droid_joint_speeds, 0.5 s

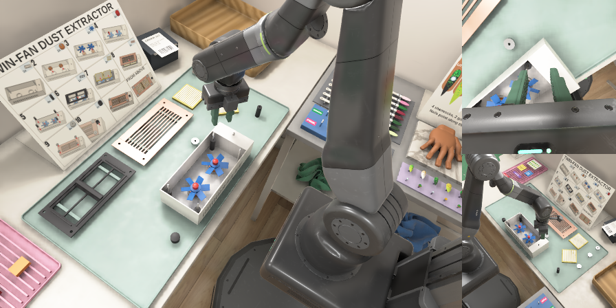R joints 11 35 102 0 43 24, 456 -145 130, 0 0 -100, -58 -81 0, 32. Torso joints 470. Base. Camera 205 380 790, 21 -54 -82, -85 -51 12

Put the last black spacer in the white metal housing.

[0.48, 0.16, -0.14, 0.00, -0.02, -0.48, 0.71, 0.000, 0.000, 0.000, 0.000]
